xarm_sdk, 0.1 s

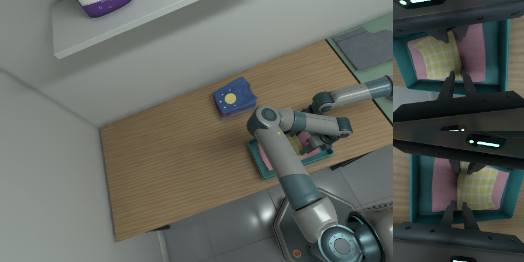R 535 78 43, -11 33 -94, -5 94 34, 24. L 428 71 43, -2 34 -94, 7 -94 -34, 24. Base. Camera 200 459 1207, 40 9 -91, -24 -95 -20
right.set_servo_cartesian([534.6, 78.1, 42.6, 160.3, -4.8, -175.3])
right.set_gripper_position(159)
left.set_servo_cartesian([428.3, 71.1, 42.9, -160.3, -0.1, 4.0])
left.set_gripper_position(157)
base.move(0.0, 0.0, 0.0)

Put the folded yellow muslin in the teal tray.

right.set_servo_cartesian([535.1, 67.9, 45.0, 164.6, -4.6, -175.7])
left.set_servo_cartesian([428.7, 60.8, 44.4, -164.6, -0.3, 4.0])
